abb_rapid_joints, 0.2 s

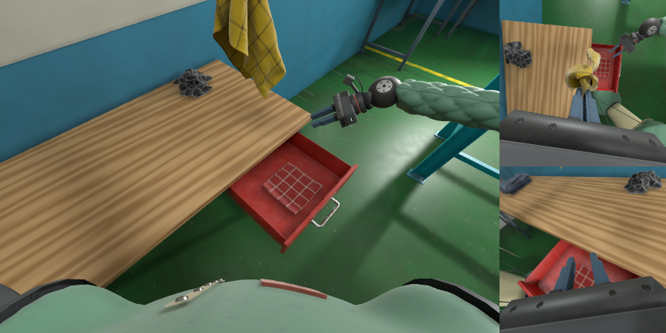R joints 80 68 -98 114 130 -39 -67, 679 -227 996, 7 82 -57, 100 -8 0, 28. L joints 122 37 -93 104 115 -84 14, 710 45 1422, 15 -21 -97, -82 -58 0, 2. Torso joints 747. Base. Head 0 54. Camera 136 -5 1495, 58 0 -82, 0 -100 0
T_ROB_R: MoveAbsJ [80.0,67.6,-97.9,114.1,130.2,-39.2,-67.5], vmax, fine, tool0;
T_ROB_R: g_MoveTo 28.3;
T_ROB_L: MoveAbsJ [121.7,37.1,-93.2,104.3,114.6,-84.1,14.0], vmax, fine, tool0;
T_ROB_L: g_MoveTo 2.3;
Set_torso [746.9];
Set_base [0.0,0.0,0.0];
Set_head [-0.1,54.4];

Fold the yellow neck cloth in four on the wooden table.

T_ROB_L: g_MoveTo 0.0;
Set_base [0.0,0.0,5.3];
Set_head [0.0,54.2];
